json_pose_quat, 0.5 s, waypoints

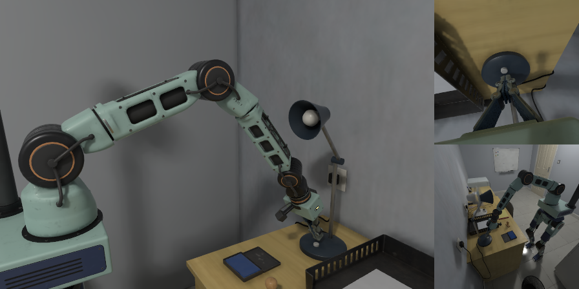R 740 -11 64, 49 6 -87, -14 99 -1, 0. Camera 37 -665 613, 45 85 -26, 88 -48 -3
{"arm": {"position": [0.740, -0.011, 0.064], "rotation": [0.257, -0.070, 0.964, 0.014], "gripper": 0.000}}

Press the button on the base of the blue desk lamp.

{"arm": {"position": [0.739, -0.012, 0.055], "rotation": [0.258, -0.070, 0.963, 0.014]}}
